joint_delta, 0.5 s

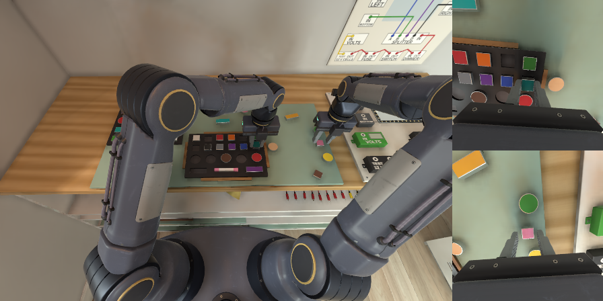R joints 6 26 -13 95 -17 55 -4, 463 -355 40, 0 0 -100, -6 -100 0, 38. L joints -43 54 -3 77 -14 63 49, 447 -116 43, 0 0 -100, 0 -100 0, 25. Torso joints 410. Base. Head -1 56. Camera 43 -3 611, 55 -1 -83, -1 -100 0

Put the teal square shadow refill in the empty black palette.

R505511499508499480501500 L502509499507499484502494 B500500500
